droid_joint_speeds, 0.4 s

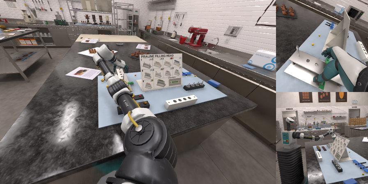R joints 63 50 44 -17 -104 103, 372 -772 134, 17 -26 -95, -83 -55 0, 86, tips 15 -4 124, 21 97 126, 4 98 126, -12 98 122, -28 98 105. Torso joints 296. Base. Head -75 38. Camera 51 -90 506, 16 -76 -63, -96 -26 7

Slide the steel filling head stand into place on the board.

[-0.07, 0.02, 0.01, 0.07, 0.03, 0.06, 0.11, 0.000, 0.000, 0.000, 0.000, 0.000, 0.000, 0.000, 0.000, 0.000, 0.000, 0.000, 0.000, 0.000, 0.000, 0.000, 0.000, 0.000, 0.000, 0.000, 0.00, 0.00]
